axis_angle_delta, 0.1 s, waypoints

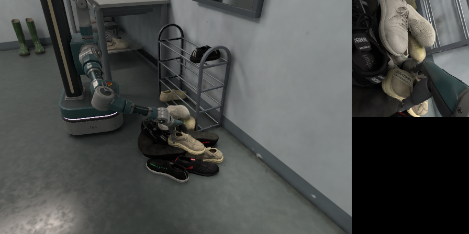R 516 -473 135, 26 -28 -92, 62 78 -6, 96, tips 15 -11 123, 21 102 125, 4 104 125, -13 105 121, -28 103 103. Base. Camera 214 -1562 1057, 21 80 -57, 97 -24 2

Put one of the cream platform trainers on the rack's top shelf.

position: 0.1 -0.4 -1.0; rotation: -0.81 -0.16 -0.57 0.1; thumb: 0.0 0.0 0.0; index: 0.0 0.1 0.0; middle: 0.0 0.0 0.0; ring: 0.0 -0.1 0.1; little: 0.0 0.0 0.0
base: 0.0 0.0 0.0
